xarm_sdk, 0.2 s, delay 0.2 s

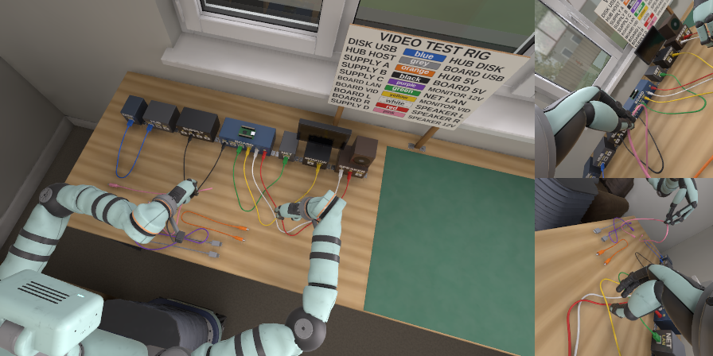R 597 -385 863, 6 0 -100, -1 100 0, 20, tips 13 23 104, 20 56 105, 6 56 106. L 572 -108 967, 31 1 -95, -92 27 -29, 0, tips 11 -34 105, 19 -37 104, 5 -42 106. Base. Camera 344 -395 1792, 36 11 -93, 26 -97 -1
right.set_servo_cartesian([597.2, -384.6, 862.9, -180.0, 3.6, -179.4])
right.set_gripper_position(210)
right.move_thumb(12.7, 23.4, 104.4)
right.move_index(19.9, 56.1, 105.4)
right.move_middle(5.6, 55.7, 105.6)
left.set_servo_cartesian([571.8, -107.7, 966.8, -162.8, 5.0, -104.7])
left.set_gripper_position(0)
left.move_thumb(11.4, -33.9, 105.3)
left.move_index(19.2, -37.2, 103.8)
left.move_middle(4.8, -41.7, 106.0)
base.move(0.0, 0.0, 0.0)

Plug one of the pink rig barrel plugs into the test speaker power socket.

right.set_servo_cartesian([597.1, -384.4, 863.0, -179.9, 3.6, -179.4])
right.set_gripper_position(211)
right.move_thumb(12.6, 22.7, 104.3)
right.move_index(19.8, 56.3, 105.3)
right.move_middle(5.6, 56.4, 105.4)
left.set_servo_cartesian([570.9, -137.3, 921.3, -166.8, 3.6, -105.4])
left.set_gripper_position(3)
left.move_thumb(14.0, -46.4, 100.8)
left.move_index(19.0, -36.2, 104.0)
left.move_middle(4.4, -35.0, 102.5)
